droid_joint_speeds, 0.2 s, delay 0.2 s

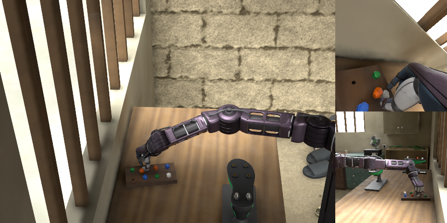R joints 97 79 -107 46 61 -77 84, 334 -725 38, -1 0 -100, -36 -93 0, 12, tips 13 21 105, 13 55 106, 6 37 62, -9 34 55, -18 33 50. Torso joints 531. Base. Camera 1629 211 1451, -68 -43 -59, -52 85 -3

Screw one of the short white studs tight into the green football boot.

[-0.02, -0.02, 0.00, -0.04, 0.02, 0.02, -0.01, 1.00, -0.002, 0.014, -0.005, 0.001, -0.015, -0.004, 0.000, 0.000, 0.000, 0.000, 0.000, 0.000, 0.000, 0.000, 0.000, 0.000, 0.000, 0.000, 0.00]
